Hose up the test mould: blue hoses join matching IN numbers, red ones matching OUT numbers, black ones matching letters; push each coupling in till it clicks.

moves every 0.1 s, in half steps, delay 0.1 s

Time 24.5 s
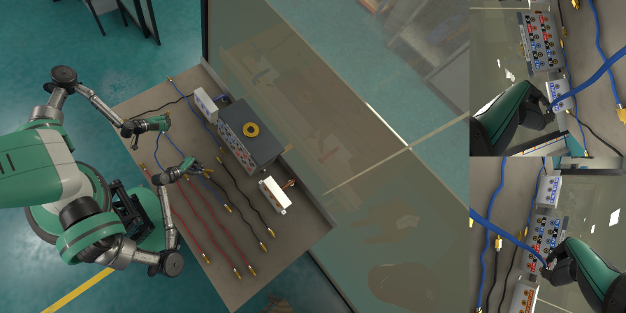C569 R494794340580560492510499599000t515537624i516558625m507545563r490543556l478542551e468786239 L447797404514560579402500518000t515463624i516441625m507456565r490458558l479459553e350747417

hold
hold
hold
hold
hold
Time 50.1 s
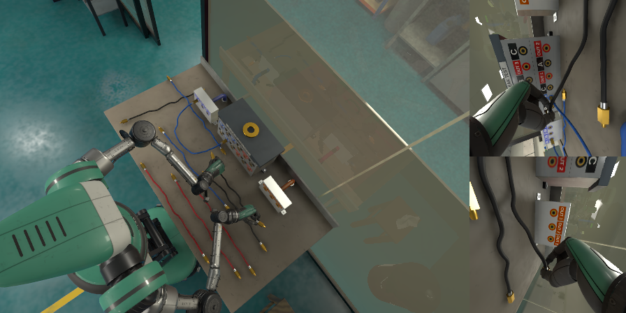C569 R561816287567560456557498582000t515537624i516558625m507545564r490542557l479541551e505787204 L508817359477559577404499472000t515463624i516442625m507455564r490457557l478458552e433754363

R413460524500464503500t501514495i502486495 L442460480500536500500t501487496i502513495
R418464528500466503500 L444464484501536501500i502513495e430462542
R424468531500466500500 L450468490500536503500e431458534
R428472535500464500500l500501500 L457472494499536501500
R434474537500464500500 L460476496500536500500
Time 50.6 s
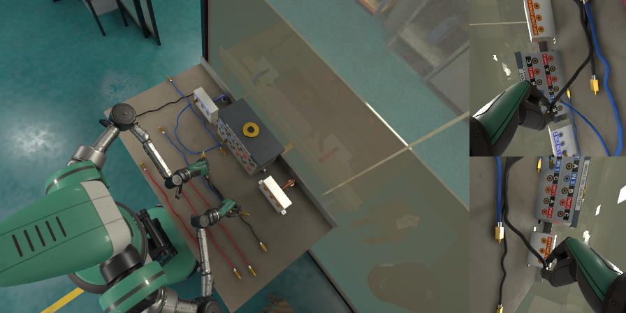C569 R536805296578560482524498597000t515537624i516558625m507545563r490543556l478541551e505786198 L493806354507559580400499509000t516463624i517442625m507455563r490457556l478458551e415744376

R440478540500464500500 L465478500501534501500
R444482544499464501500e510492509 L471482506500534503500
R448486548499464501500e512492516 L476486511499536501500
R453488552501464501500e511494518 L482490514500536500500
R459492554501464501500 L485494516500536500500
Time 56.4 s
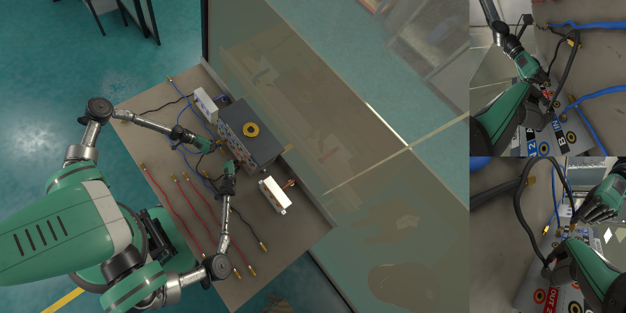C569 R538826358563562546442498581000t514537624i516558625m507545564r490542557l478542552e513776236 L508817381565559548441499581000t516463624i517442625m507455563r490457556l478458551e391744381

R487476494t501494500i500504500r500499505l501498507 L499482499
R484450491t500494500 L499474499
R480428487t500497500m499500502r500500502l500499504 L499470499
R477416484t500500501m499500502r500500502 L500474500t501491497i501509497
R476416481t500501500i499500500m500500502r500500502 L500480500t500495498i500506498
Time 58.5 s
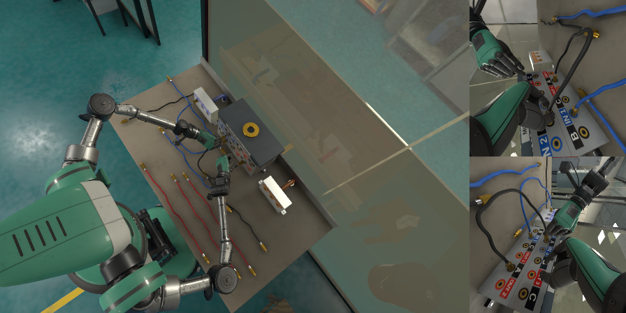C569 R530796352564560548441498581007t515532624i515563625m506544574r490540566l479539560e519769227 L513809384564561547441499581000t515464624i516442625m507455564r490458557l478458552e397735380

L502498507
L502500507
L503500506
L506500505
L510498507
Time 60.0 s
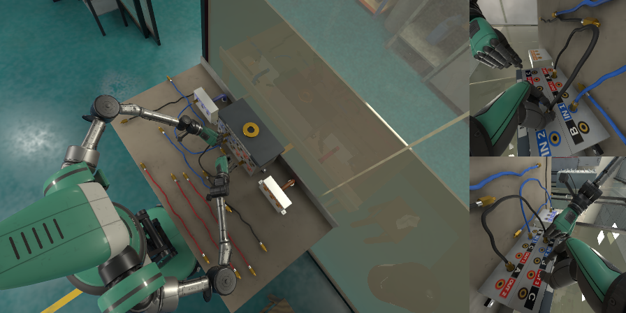C569 R529795351564559549441498581007t515532624i515563625m506544574r490540566l479539560e519769227 L516810388564562545443500582000t517462624i518444625m507455563r490457556l478458551e402735380

L503498494
L499498486
L498498487
L497498492
Lt500490497i501509497
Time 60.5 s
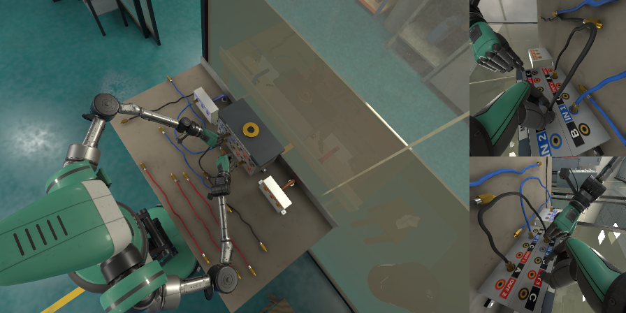C569 R530796353564560548441498581007t515532624i515563625m506544574r490540566l479539560e519769227 L516809387563562547441500581000t516463624i516443625m507455563r490457556l478458551e400735380

Lt500492497i501508497
Lt500490497i501510497
Lt501488496i502512496
L505498510t501486495i502513495
L514498526t501485495i503514495
L520494537i502514495
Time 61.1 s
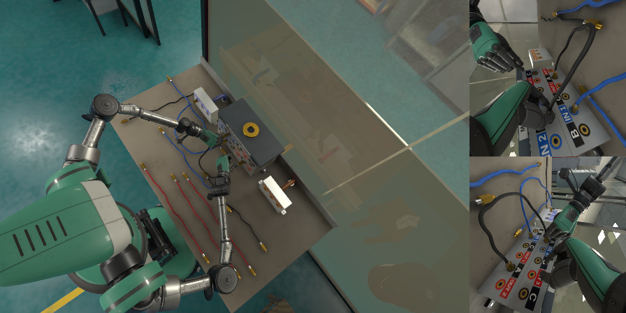C569 R529796352564560548441498581007t515532624i515563625m506544574r490540566l479539560e519769227 L516810387564562546441500581000t516463624i516443625m507456563r490457556l478458551e400735380

L523492543
L525494541
L525496541
L513500528
L506500514
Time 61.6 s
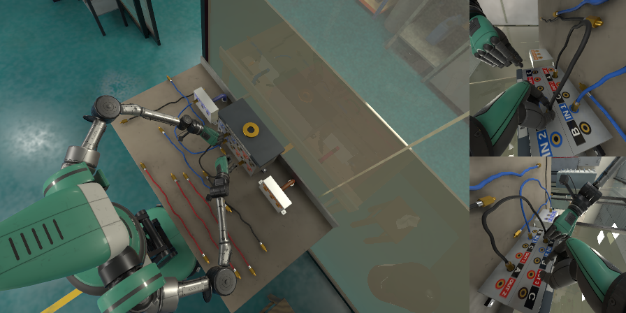C569 R529795351564559549441498581007t515532624i515563625m506544574r490540566l479539560e519769227 L517809388564562544443501582000t517462624i517443625m507455563r490457556l478458551e403735379

L500500500
L494500486
L494500483
L492500485t500488496i502512496
Lt501485495i502514495
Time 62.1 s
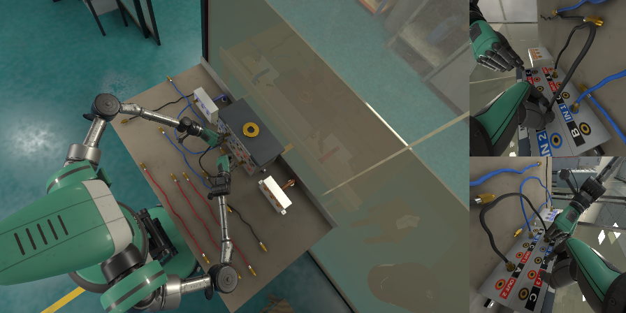C569 R530796353564560548441498581007t515532624i515563625m506544574r490540566l479539560e519769227 L517809387563561547441500580000t515463624i516443625m507456563r490457556l478458551e400735380

Lt502485495
Li503515495
hold
L493498493t503487496i502512496m500500501r500501501l501500501
Lt502495498i500503498m499501505r500502504l501501503
L491490492t502503499i498496499m499501509r500502508l501502507
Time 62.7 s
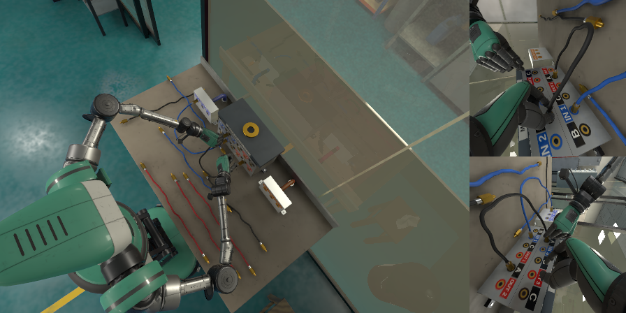C569 R530796353564560548441498581007t515532624i515563625m506544574r490540566l479539560e519769227 L516809387564561547441500580000t513464625i517444626m507455563r490457556l478458551e400735380

L488480489t502505500i499494500m500501506r500501505l500501505
R498498490500504500500 L474462481500496500500i499494500m500500503l500501502
R499498480500510500500 L456450471500488500500i499497500m500500502r500500502l500500502
R500498465500520500500 L448454471500478500500i500499500m500500502
R499498448500530500500e494514483 L448472477500470500500m500500502e438510500
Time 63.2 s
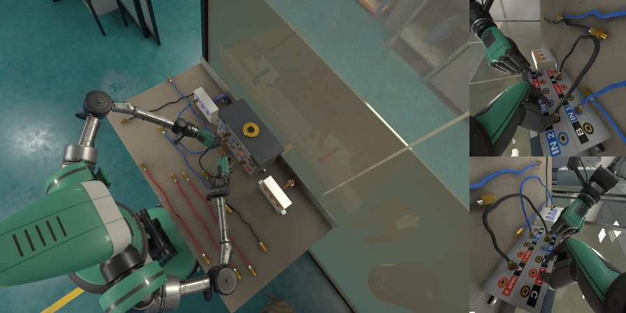C569 R530796350566560546444498583007t515532624i515563625m506544574r490540566l479539560e518770226 L510802383562561549438500578006t515469625i515438625m506457571r490459563l478461557e393730380

R500496438501536499500e490522467 L451486483500464500500m500500502r500500502l500500501e445530501
R500496438501536499500 L453492487500462500500e457526499
R501496436499536499500 L456492489501462499500r500501501
R503496438499538499500 L458492489501464499500
R503496438499538499500 L460492491500464500500
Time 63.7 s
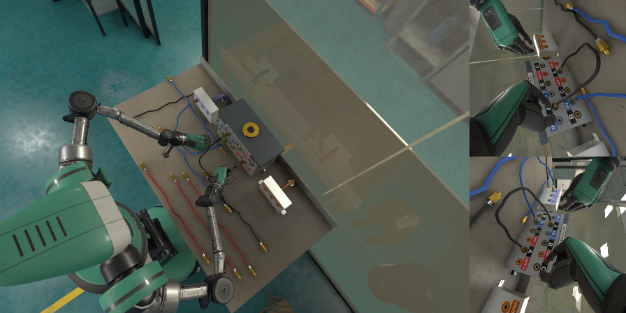C569 R530795334577559524471498596007t515532624i515563625m506544574r490540566l479539560e516776218 L496798379543561567416500554007t515469625i516437625m506457574r490459566l478460559e380734380

R500498438500536500500 L460494491501462501500
R499496448500530500500 L464496492501468501500
R501498463499524499500 L476496494501478499500
R500500479499514499500 L486498498500486500500
hold
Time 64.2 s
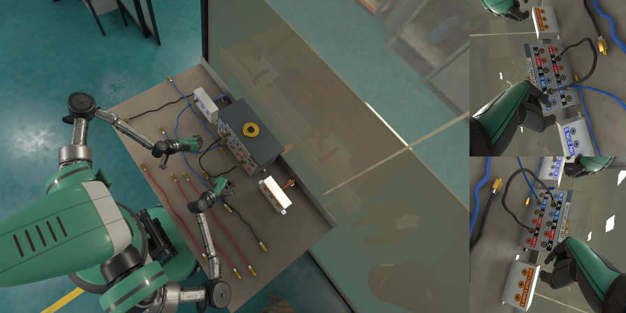C569 R530794318581559501500497600007t515532624i515563625m506544574r490540566l479539560e513780214 L486796378522560577404500528007t515469625i516437625m506457574r490460566l478460559e379736380

hold
hold
hold
B498500500
B490500500
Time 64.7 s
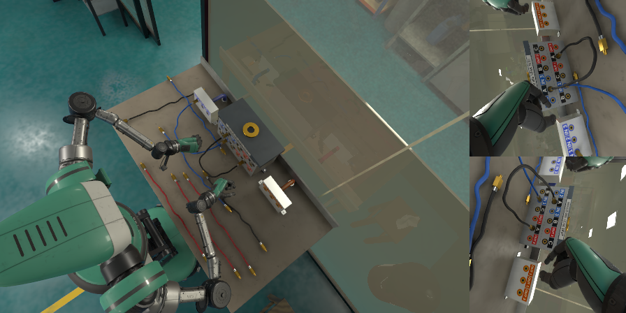C569 R530794317581559499503498600007t515532624i515563625m506544574r490540566l479539560e513780214 L485796378520561577403500525007t515469625i516437625m506457574r490460566l478460559e379736380

B476500500
L494496495501500499500 B461501500
B450501499
B444501499
B443501500
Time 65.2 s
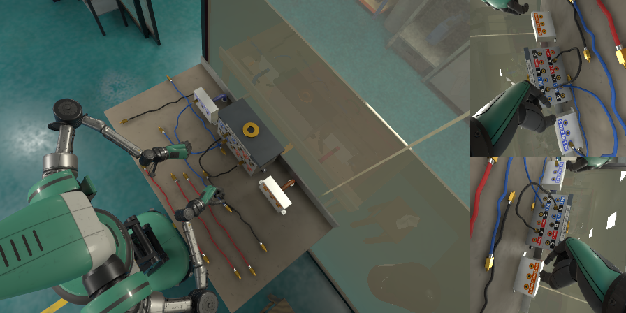C569 R515794307581559499503498600007t515532624i515563625m506544574r490540566l479539560e501780205 L470796367520560577403500525007t515469625i516437625m506457574r490460566l478460559e367736372

B447501500
B456501500
B468500500
B482500500
hold
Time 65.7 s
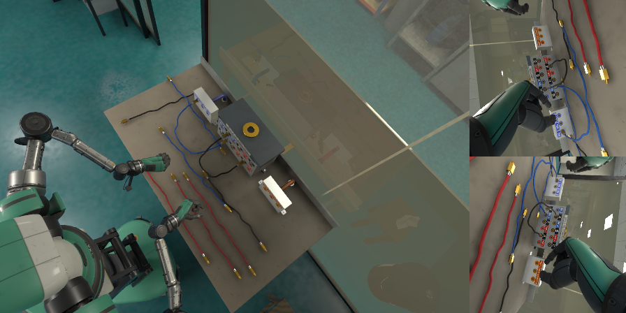C569 R494794293581559499503498600007t515532624i515563625m506544574r490540566l479539560e479780190 L449795353520560577403500525007t515469625i516437625m506457574r490460566l478460559e346736357

hold
hold
hold
R496496496
hold
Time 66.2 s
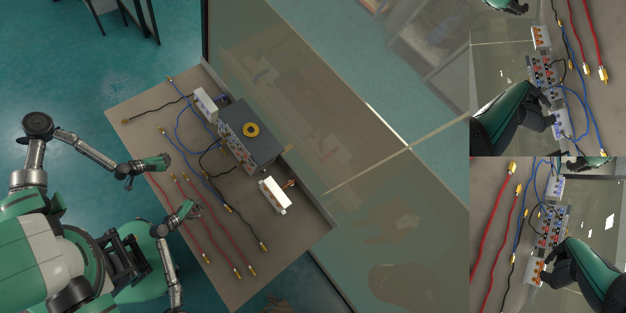C569 R496795294581559499503498600007t515532624i515563625m506544574r490540566l479539560e478780190 L451796354520561577403500525007t515469625i516437625m506457574r490460566l478460559e345736356

hold
hold
hold
hold
R499502486500508500500 L490502496500492500500
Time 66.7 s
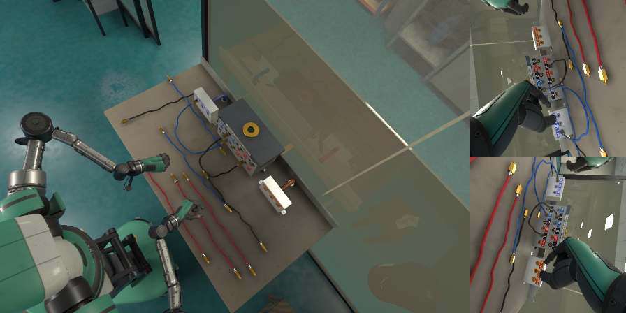C569 R495794293581559499503498600007t515532624i515563625m506544574r490540566l479539560e478780190 L450796353520560577403500525007t515469625i516437625m506457574r490460566l478460559e345736356

R500504470500516500500 L480504495500482500500
R501508455500526500500 L470508494500474500500
R503512446500532500500 L466512493500468500500
R504514442500534500500 L463512493501464501500
R503514440499536499500 L461512492501464501500
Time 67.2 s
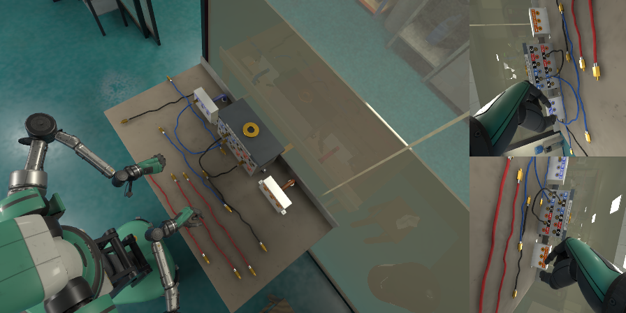C569 R496797282579559483523498597007t515532624i515563625m506544574r490540566l479539560e476782188 L443798352503561580400500504007t515469625i516437625m506457574r490460566l478460559e347738357

R503512440499536499500 L461512492501464501500
R504514442499536501500 L460514493501464501500e537506501
R504518442499536501500 L462518495501464501500
R504524442499534499500 L463522493500464500500
R503532443499534499500 L463532493500464500500
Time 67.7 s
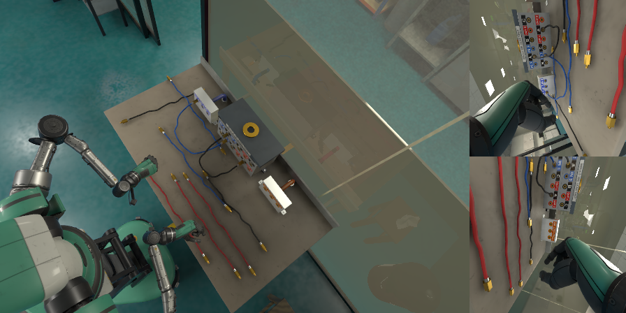C569 R496801265568560458553498585007t515532624i515563625m506544574r490540566l479539560e473786185 L431802351476560577404500471007t515469625i516437625m506457574r490460566l478460559e356740357

R502546445500534500500e488510486 L463546493501464501500
R501566455500528500500 L470568494501470501500
R503582464497522500500 L480584495500478500500
R502578477497512500500 L487578499500488500500e525538490
R504560487500506500500 L490558502e518522492
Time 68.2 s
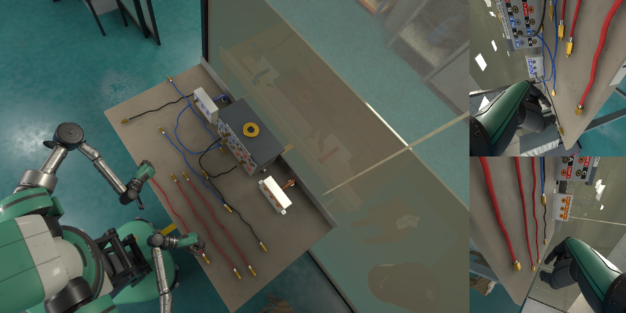C569 R497818252555559442573499568007t515532624i515563625m506544574r490540566l479539560e469789181 L422819349457560568416500446007t515469625i516437625m506457574r490460566l478460559e365750355

R503534494 L494534503500498500500
R500514497 L497516500
R499504499
hold
hold
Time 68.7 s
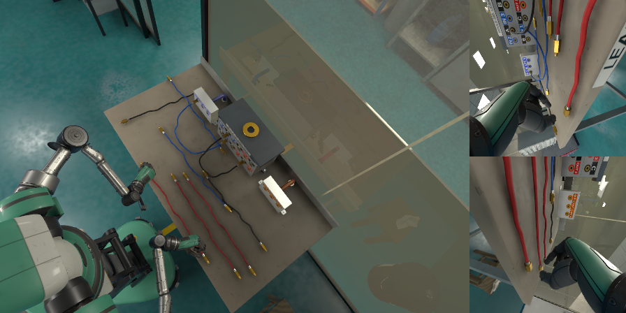C569 R497825251555560441574499567007t515532624i515563625m506544574r490540566l479539560e467791180 L421826349455559567416500445007t515469625i516437625m506457574r490460566l478460559e368753354

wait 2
R501516501 L500516503
R503532503 L500532503
R503540503 L500540500499500501500
R503540500 L501540501
R503536500 L500536503
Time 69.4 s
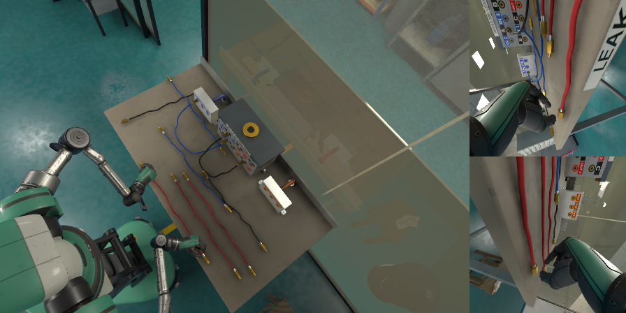C569 R497830251554560441574499567007t515532624i515563625m506544574r490540566l479539560e466792180 L421831350455559567417499445007t515469625i516437625m506457574r490460566l478460559e369756353

R501528499 L499528501
R504518496 L493516505
R508508491 L492508509
R508502491 L493504510
R505500494 L496502507
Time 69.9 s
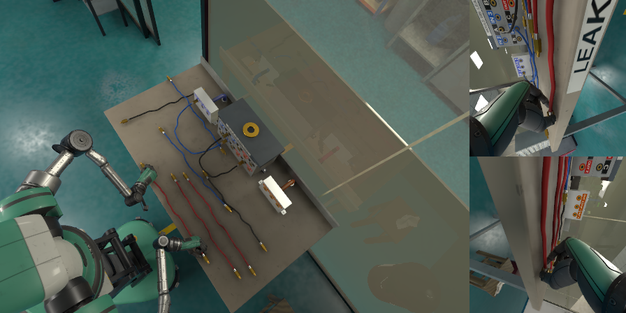C569 R499837250554560441574499567007t515532624i515563625m506544574r490540566l479539560e464793179 L420838351455559567417499445007t515469625i516437625m506457574r490460566l478460559e369759352

R503500497 L496502504t500499500
hold
hold
Rt500502500i500497500 Lt501496500i500502501
Rt500504500i500495500 Lt500494500i500504501
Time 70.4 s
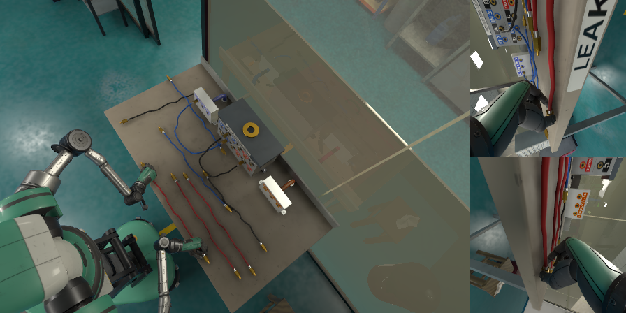C569 R499837249554560441574499567007t515532624i515563625m506544574r490540566l479539560e464793178 L420838351455560567416499445006t515469625i515438625m506457574r490460566l478460559e368759352

Rt500505500i501494500 Lt500494500i500505500
Rt501503499i501496499 Lt501496498i501504498
Rt501507497i502491496m500500498r500500498l500501498 L497502503t501492497i501509497m500500498r500499498l501500499
Rt501511496i502488495m500500497r500500497l501500497 Lt501491496i502510496m500500497r500500497l501500497
Rt500506498i501493498m500500497l501500497 Lt501489497i502512496m500500497r500500497
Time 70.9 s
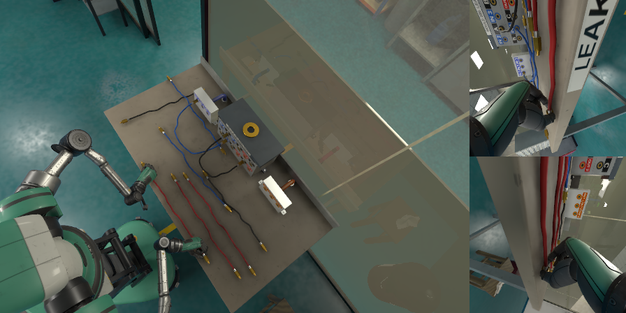C569 R500837249554560441574499567001t515535624i516559625m506544573r490541565l479539559e464793178 L420838352455560567416499445000t515463624i516440625m506457573r490460565l479460558e368759352

Rt500503499i500497499m500500497r500500497l501500497 Lm500500497r500500497
Rm500500497r500500497 Lt501490497i502512496m500500497r500500497l500500498
Rt500505499i501495498m500500497l500500498 Lt501489497i502513496m500500497r500500497l500500498
Rt500504499i501496499m500500497r500500497l500500498 Lt501488496i502514495m500500497r500500497l500499498
R500498500m500500497r500501498l500501498 L497498500
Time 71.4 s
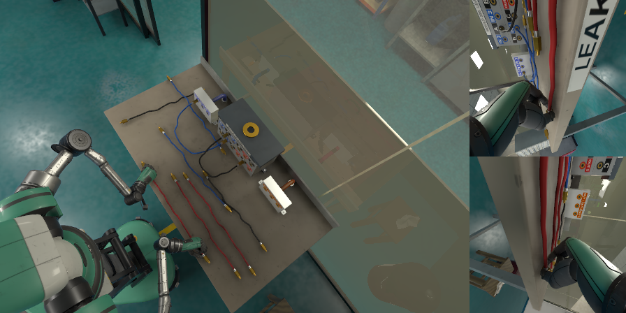C569 R499837249554560441574499567000t515536623i516558625m506544568r490540561l479539555e464793178 L420838352455560567416499445000t515462624i516441625m507456568r490460560l479460555e368759352

R500484503t500505499i500494499m500500497r500501498 L501486499m500500497r500499498l500499498e503488503
R500466506501496501500t500503499i500496499m500500497l500501499 L510466495500504500500e504480504
R506444514501488501500t500504499i500495498m500500499r499501499l500501499e521478495 L528442487500512500500t501493498i502510497m500500497r500499498l500499498e502470507
R510428522500480500500t500505499e527472494 L543426480500520500500t500496499i501507498m500499498e505464507
R511422529500474500500i501495499e528470493 L556422478500526500500m500499499r499499499
